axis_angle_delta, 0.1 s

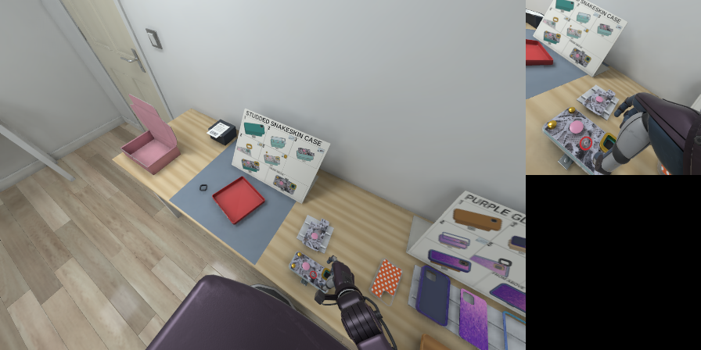R 308 -67 110, 0 27 -96, 99 13 4, 42, tips 13 1 102, 13 74 100, 5 37 62, -8 34 55, -18 33 51. Base. Camera 110 39 772, 49 34 -80, 56 -83 0

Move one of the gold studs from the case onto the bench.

position: -0.7 2.8 -1.3; rotation: -0.33 -0.23 0.92 9.9; gripper: 2.8; thumb: 0.0 1.2 -1.1; index: 0.0 -0.9 -0.9; middle: 0.0 0.0 0.0; ring: 0.0 0.0 0.1; little: 0.0 0.0 0.0
base: 0.0 0.0 0.0
